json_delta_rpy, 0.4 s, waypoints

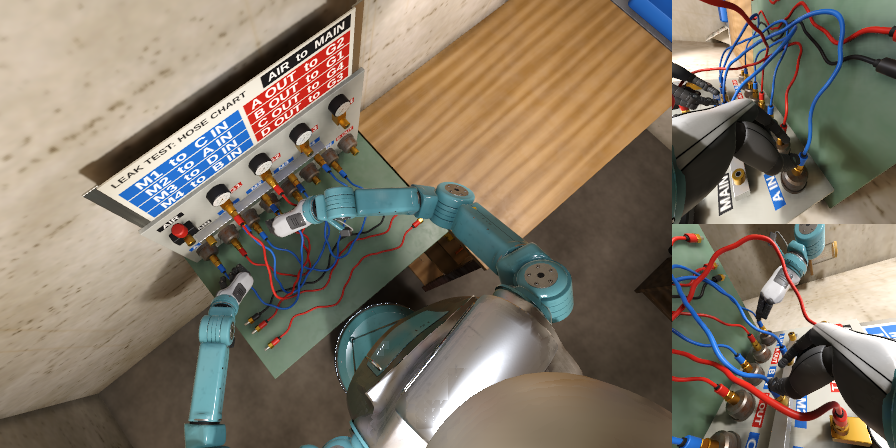R 543 38 1057, 54 5 -84, 12 98 14, 11, tips 15 29 124, 15 65 126, 6 44 74. L 535 233 962, 68 13 -72, -5 99 14, 11, tips 15 -29 124, 15 -65 125, 7 -44 75. Base. Camera 236 106 2104, 19 -16 -97, -64 -77 0

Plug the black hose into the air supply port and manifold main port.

{"right": {"position": {"x": -56.3, "y": -5.0, "z": 20.0}, "rotation": {"roll": -2.9, "pitch": -1.0, "yaw": -14.2}, "grip": 0.00, "thumb": {"thumb_x": 0.2, "thumb_y": 11.0, "thumb_z": -3.2}, "index": {"index_x": 1.2, "index_y": -12.3, "index_z": -3.2}, "middle": {"middle_x": 0.0, "middle_y": 0.2, "middle_z": -0.2}}, "left": {"position": {"x": -28.2, "y": -2.5, "z": 15.0}, "rotation": {"roll": -1.3, "pitch": -1.3, "yaw": 15.0}, "grip": 0.00, "thumb": {"thumb_x": 0.1, "thumb_y": -1.8, "thumb_z": -1.1}, "index": {"index_x": 0.0, "index_y": 1.7, "index_z": -0.1}, "middle": {"middle_x": 0.0, "middle_y": 0.0, "middle_z": 0.1}}, "base": {"forward": 0.2, "left": 0.0, "turn_left": 0.0}}
